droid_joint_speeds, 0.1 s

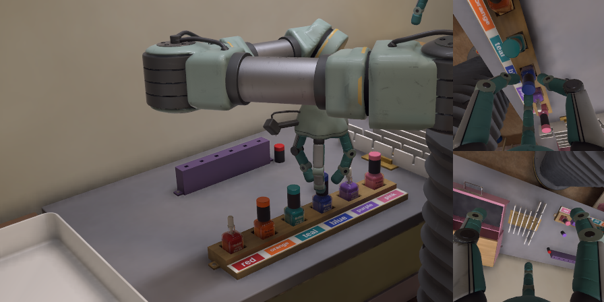R joints 109 32 -80 106 -116 131 121, 433 -130 300, 0 0 -100, 0 100 0, 142, tips 0 -82 147, 71 41 147, -71 41 147. L joints 88 48 -95 129 -127 103 71, 381 199 80, 0 0 -100, 92 38 0, 35, tips 0 26 147, 22 -13 147, -22 -13 147. Torso joints 308. Base. Camera -531 749 616, 85 -34 -41, -40 -91 -6

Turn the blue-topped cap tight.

[0.00, 0.00, 0.00, 0.00, 0.00, 0.00, 0.00, 0.00, 0.000, 0.000, 0.000, 0.000, 0.000, 0.000, 0.000, 0.000, 0.000, 0.00, 0.00, 0.00, 0.00, 0.00, 0.00, 0.00, 0.83, 0.000, -0.010, 0.000, -0.010, 0.010, 0.000, 0.010, 0.000, 0.000, 0.000, 0.000, 0.000, 0.00]
